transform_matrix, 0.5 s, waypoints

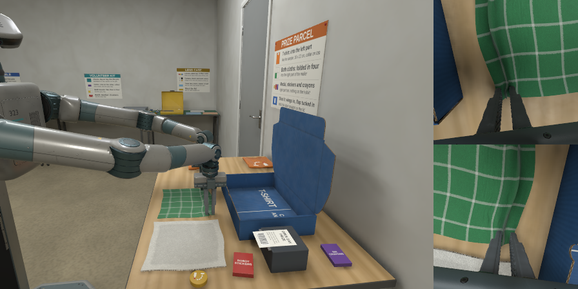R 753 17 773, 0 0 -100, 100 0 0, 16. L 751 250 773, 0 0 -100, -100 0 0, 15. Base. Camera 655 -872 1302, 13 96 -26, 99 -14 1
right matrix: -0.001 1.000 -0.002 0.753 1.000 0.001 0.000 0.017 0.000 -0.002 -1.000 0.773; gripper: 0.016
left matrix: 0.000 -1.000 0.000 0.751 -1.000 0.000 -0.002 0.250 0.002 0.000 -1.000 0.773; gripper: 0.015
base: 0.000 0.000 0.000

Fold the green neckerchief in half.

right matrix: 0.000 1.000 -0.003 0.752 1.000 0.000 0.003 0.016 0.003 -0.003 -1.000 0.771; gripper: 0.007
left matrix: 0.002 -1.000 -0.001 0.750 -1.000 -0.002 -0.003 0.250 0.003 0.001 -1.000 0.771; gripper: 0.006
